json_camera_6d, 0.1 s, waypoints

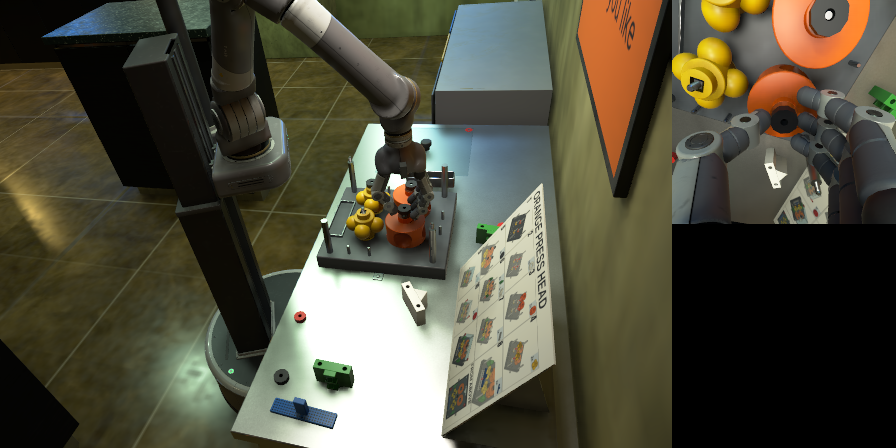R 162 -45 1159, 15 77 63, 99 -14 -7, 28, tips 0 -26 176, 30 22 178, 0 25 179, -30 20 178. Base. Camera 863, -14 -76 -63
{"arm": {"position": [0.162, -0.045, 1.159], "rotation": [-0.030, -0.629, 0.777, 0.988, -0.137, -0.073], "gripper": 0.028, "thumb": [0.000, -0.026, 0.176], "index": [0.030, 0.022, 0.178], "middle": [0.000, 0.025, 0.179], "ring": [-0.030, 0.020, 0.178]}, "base": [0.000, 0.000, 0.000]}

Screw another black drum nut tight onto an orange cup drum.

{"arm": {"position": [0.162, -0.045, 1.159], "rotation": [-0.035, -0.628, 0.777, 0.988, -0.140, -0.069], "gripper": 0.024, "thumb": [0.000, -0.025, 0.176], "index": [0.030, 0.021, 0.178], "middle": [0.000, 0.022, 0.177], "ring": [-0.030, 0.020, 0.178]}, "base": [0.000, 0.000, 0.000]}
